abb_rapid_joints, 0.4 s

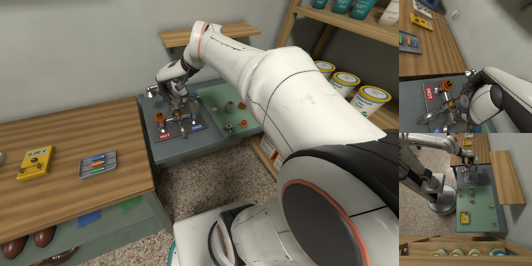R joints 2 -14 113 12 56 -75, 549 66 1008, 15 -11 -98, 74 67 4, 29, tips 21 42 176, 34 93 178, 8 92 178, -14 61 80, -31 59 72. Torso joints 352. Base. Head -17 49. Camera 15 133 1416, 63 -20 -75, -30 -96 0
MoveAbsJ [1.9,-13.6,113.4,12.3,55.6,-74.5], vmax, fine, tool0;
g_MoveTo 29.0;
Set_thumb [20.9,42.1,176.1];
Set_index [33.7,92.8,178.1];
Set_middle [8.4,92.0,177.5];
Set_ring [-14.2,60.9,79.6];
Set_little [-31.0,59.1,72.3];
Set_torso [351.7];
Set_base [0.0,0.0,0.0];
Set_head [-17.2,48.6];

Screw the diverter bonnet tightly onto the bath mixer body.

MoveAbsJ [1.7,-13.7,113.8,12.5,55.2,-74.4], vmax, fine, tool0;
g_MoveTo 13.9;
Set_thumb [23.0,61.2,170.9];
Set_index [31.9,81.1,174.8];
Set_middle [8.3,83.4,174.4];
Set_ring [-14.6,60.6,79.7];
Set_little [-30.2,58.6,72.8];
